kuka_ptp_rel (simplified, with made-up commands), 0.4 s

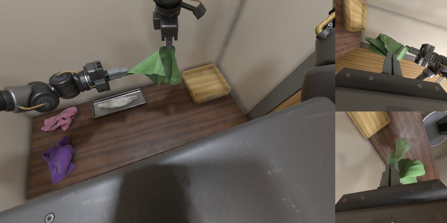R joints 126 18 -123 108 -63 20 -77, 526 -177 468, 11 -6 -99, -94 31 -12, 2. L joints 82 31 -125 94 29 24 -11, 536 -2 390, 4 -100 -8, 3 -8 100, 2. Torso joints 944. Base. Camera 110 -22 820, 43 -16 -89, -34 -94 0

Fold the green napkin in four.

R: PTP_REL {A1 -3.06, A2 2.96, A3 0.95, A4 -0.15, A5 1.90, A6 -0.62, A7 6.99}
R: GRIP(3.1)
L: PTP_REL {A1 5.44, A2 2.25, A3 0.04, A4 4.29, A5 -8.13, A6 -1.19, A7 -14.40}
L: GRIP(2.9)
SET_torso({t1 -1.1})
